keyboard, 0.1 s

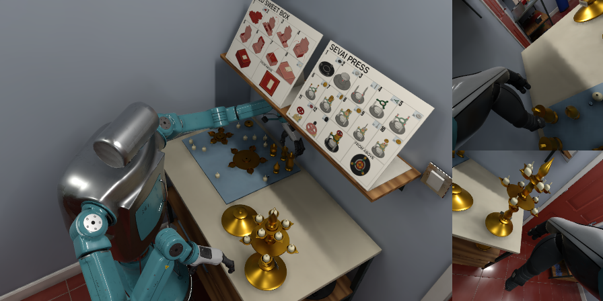R -55 1099 572, 0 100 0, 99 0 12, 96, tips 15 -12 123, 21 106 124, 4 106 125. L 278 1196 1201, -1 100 -1, -67 0 75, 69, tips 15 -5 124, 23 -89 126, 6 -89 125. Base. Camera 1347, 0 71 71, 100 1 0

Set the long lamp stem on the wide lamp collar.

L> d2 w3
